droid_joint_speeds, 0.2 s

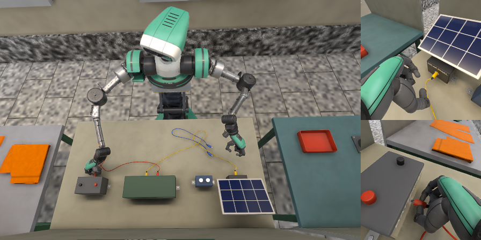R joints 90 50 -103 65 48 -67 130, 654 -481 35, 42 0 -91, 0 -100 0, 3, tips 17 33 107, 18 57 109, 7 45 63, -10 43 56, -22 42 51. L joints 52 70 -40 111 39 -80 103, 568 372 162, 41 -23 -88, -50 -87 -1, 16, tips 17 -25 106, 17 -69 108, 6 -44 74, -10 -41 66, -22 -39 60. Torso joints 264. Base. Camera 860 96 1211, -44 -2 -90, 1 100 -3

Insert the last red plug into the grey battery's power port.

[0.00, 0.00, 0.00, 0.01, 0.00, 0.00, 0.00, 1.00, 0.000, 0.015, -0.010, 0.000, -0.010, -0.010, 0.000, 0.000, 0.000, 0.000, 0.000, 0.000, 0.000, 0.000, 0.000, 0.00, 0.00, 0.00, 0.00, 0.00, 0.00, 0.00, 0.83, 0.000, 0.000, 0.000, 0.000, 0.000, 0.000, 0.000, 0.000, 0.000, 0.000, 0.000, 0.000, 0.000, 0.000, 0.000, 0.000, 0.000, 0.000, 0.00]
